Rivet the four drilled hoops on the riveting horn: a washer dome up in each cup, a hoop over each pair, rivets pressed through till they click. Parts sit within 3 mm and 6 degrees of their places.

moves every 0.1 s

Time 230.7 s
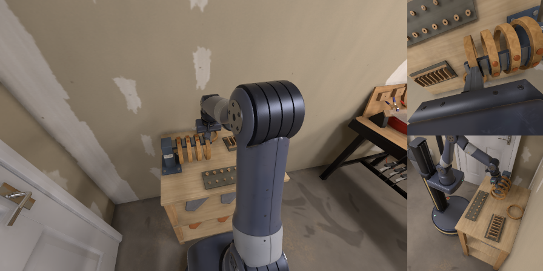C543 R500637383495598521403500478000e523539298 E490543

R500516503
R500518503
hold
hold
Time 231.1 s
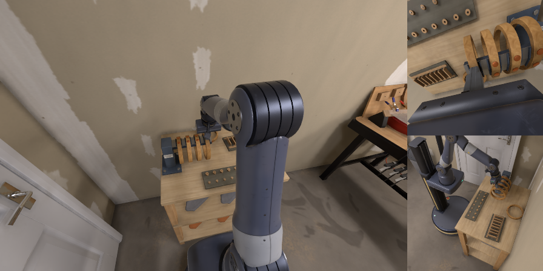C543 R500637383495597522403500478000e522539299 E490543

R500513502499500500540
R501506500499500500540
R501492497499500499540
R502477494498500499540
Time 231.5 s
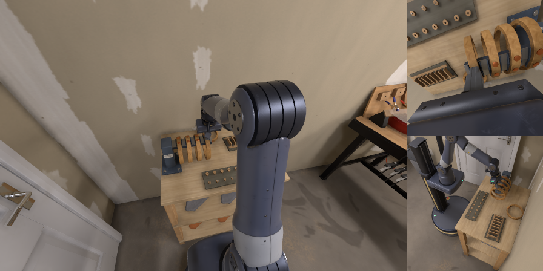C543 R501636382495598521403500478000e523539296 E490543

R502462494495500499540
R502457494491500498540
R501459495489500498534
R501463496489500498500
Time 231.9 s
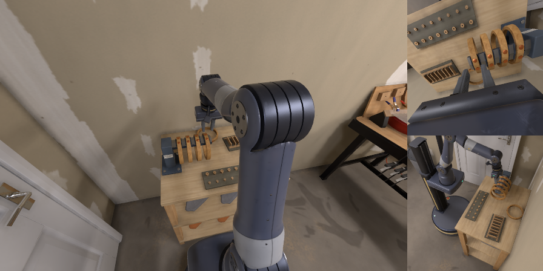C543 R501619380498600510403500478034e523538294 E490543

R502472497491500498500
R501482498494500499500
R501492499
hold
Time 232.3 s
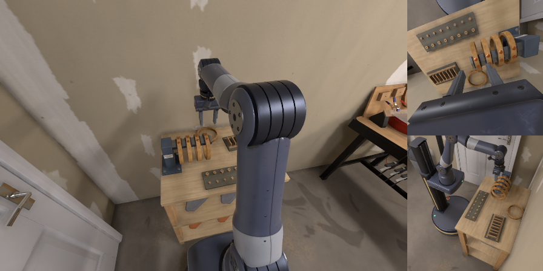C543 R501610379500600500403500478050e523539297 E490543

hold
hold
hold
hold
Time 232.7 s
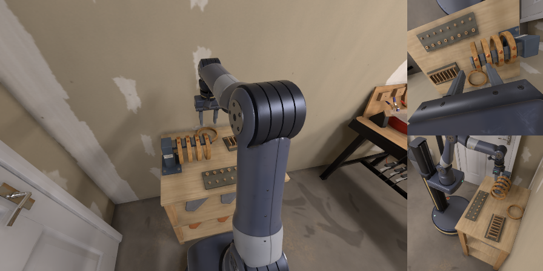C543 R501610379500600500403500478050e523539297 E490543

hold
R501500500
hold
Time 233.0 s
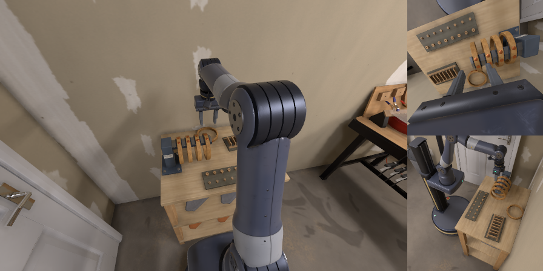C543 R501610379500600500403500478050e523539297 E490543

hold
R501500499
done
